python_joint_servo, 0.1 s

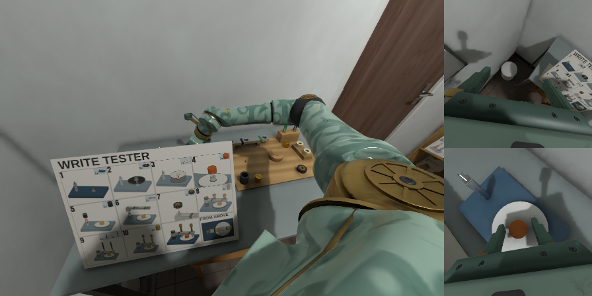R joints 87 59 -95 97 -121 54 3, 579 -292 69, 49 23 -84, 44 -90 1, 55. L joints 67 119 -17 130 -87 86 1, 320 391 409, 68 -9 -73, -8 -100 5, 110. Torso joints 358. Base. Head -43 41. Camera 121 -58 503, 56 -52 -65, -68 -73 0
right.servo_j([1.523, 1.031, -1.659, 1.698, -2.106, 0.951, 0.054])
right.gripper.move(0.055)
left.servo_j([1.169, 2.080, -0.304, 2.277, -1.514, 1.502, 0.009])
left.gripper.move(0.110)
torso.move(0.358)
base.move(0.000, 0.000, 0.000)
head.move(-0.746, 0.709)

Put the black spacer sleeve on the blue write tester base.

right.servo_j([1.574, 1.084, -1.645, 1.756, -2.084, 1.014, 0.020])
right.gripper.move(0.060)
left.servo_j([1.170, 2.081, -0.303, 2.278, -1.514, 1.503, 0.010])
